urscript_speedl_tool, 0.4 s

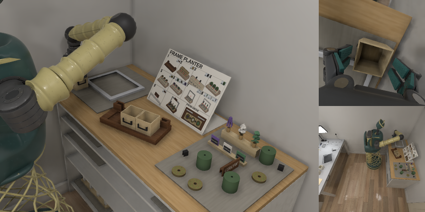R -428 829 1647, 0 100 0, -66 0 75, 102. Base. Camera 915, 2 53 85, 100 -4 0

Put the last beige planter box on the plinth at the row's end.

speedl(in_tool([0.000, 0.000, 0.017, 0.00, 0.00, 0.00]), a=5)
rq_move(22)
set_base([0.000, 0.000, 0.000])
